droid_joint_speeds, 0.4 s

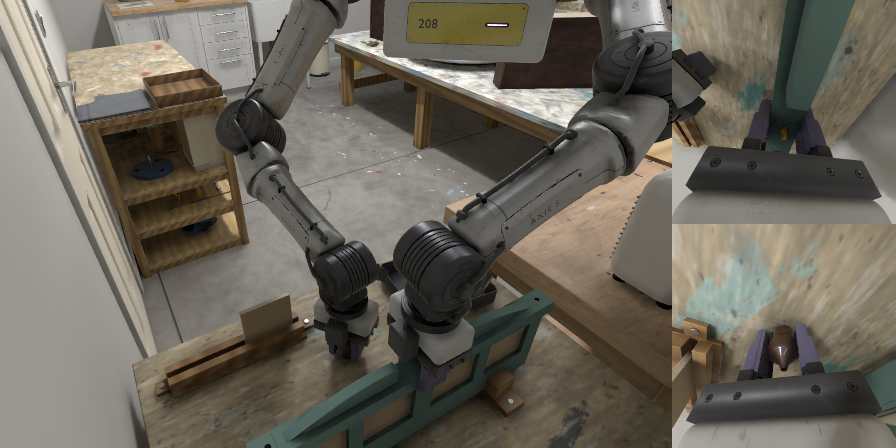R joints 45 24 -76 74 52 -74 63, 509 -132 843, 0 0 -100, 20 98 0, 30. L joints 77 0 -109 48 93 -67 4, 617 -7 970, 0 0 -100, 73 69 0, 32. Torso joints 510. Base. Camera 970 -24 1443, -79 -21 -58, -24 97 -2

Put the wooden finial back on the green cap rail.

[0.00, 0.00, 0.00, 0.00, 0.00, 0.00, 0.00, 1.00, 0.00, 0.00, 0.00, -0.01, 0.00, 0.00, -0.01, 0.42, 0.000, 0.000, 0.000, 0.000]
